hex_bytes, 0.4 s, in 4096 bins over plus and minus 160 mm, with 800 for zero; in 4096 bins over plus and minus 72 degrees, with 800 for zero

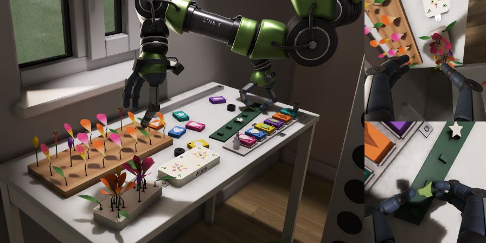R 289 594 1392, -24 91 -33, -96 -26 -3, 34, tips 0 -26 129, 12 25 130, -12 25 131. L -88 387 869, -27 96 5, 47 18 -87, 64, tips 0 41 146, 12 -40 147, -12 -40 147. Base. Camera 608, 2 43 90, 100 -4 0

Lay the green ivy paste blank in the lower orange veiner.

8027FD8027FA8037FFD528008307EA8007DC7F58007DC7F57FE7FD8038008008007D8800800800800800800800800800800800800
